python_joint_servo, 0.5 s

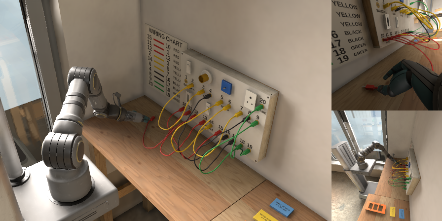R joints -45 60 2 88 89 -58 30, 545 262 46, 77 25 -59, 31 -95 0, 10, tips 12 23 105, 13 56 105, 5 36 62. Torso joints 574. Base. Camera -215 -812 993, 52 64 -57, 77 -63 0
arm.servo_j([-0.780, 1.055, 0.033, 1.539, 1.551, -1.010, 0.524])
arm.gripper.move(0.010)
arm.move_thumb(0.012, 0.023, 0.105)
arm.move_index(0.013, 0.056, 0.105)
arm.move_middle(0.005, 0.036, 0.062)
torso.move(0.574)
base.move(0.000, 0.000, 0.000)

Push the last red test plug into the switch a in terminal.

arm.servo_j([-0.735, 1.182, -0.010, 1.388, 1.411, -0.869, 0.511])
arm.move_index(0.013, 0.055, 0.105)
